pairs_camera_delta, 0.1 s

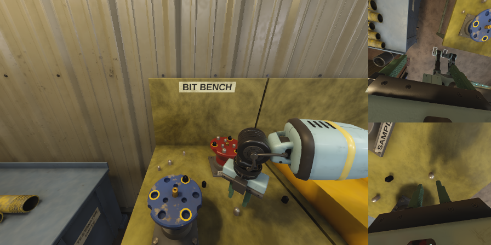R 175 244 398, 2 90 44, 76 27 -59, 33. L -296 45 114, 0 91 41, 100 0 0, 110. Base. Head 0 24. Camera 472, 0 -91 -41

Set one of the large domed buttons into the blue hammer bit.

R: position x=+9 y=+21 z=+11 rotation rx=-0.7 ry=-1.9 rz=+0.0 | L: position x=+0 y=+0 z=+0 | base forward=+0 left=+0 turn_left=+0.0
